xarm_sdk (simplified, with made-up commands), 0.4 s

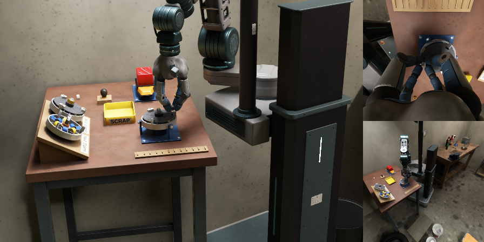R 13 388 97, 0 -1 -100, 91 40 0, 15, tips 0 -16 157, 17 0 157, 0 18 157, -16 0 157. Base. Camera -1363 1110 714, 81 -44 -40, -49 -87 -3
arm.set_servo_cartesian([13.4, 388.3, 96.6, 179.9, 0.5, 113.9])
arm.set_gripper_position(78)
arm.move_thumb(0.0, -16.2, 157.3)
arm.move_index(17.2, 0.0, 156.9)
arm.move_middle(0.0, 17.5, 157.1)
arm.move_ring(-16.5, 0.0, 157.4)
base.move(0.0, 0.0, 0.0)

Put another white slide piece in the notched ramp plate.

arm.set_servo_cartesian([13.3, 387.3, 92.4, 179.9, 0.4, 113.9])
arm.set_gripper_position(0)
arm.move_thumb(0.0, -12.6, 155.2)
arm.move_index(12.0, 0.0, 154.9)
arm.move_middle(0.0, 11.5, 154.2)
arm.move_ring(-10.3, 0.0, 154.5)
base.move(0.1, 0.0, 0.0)
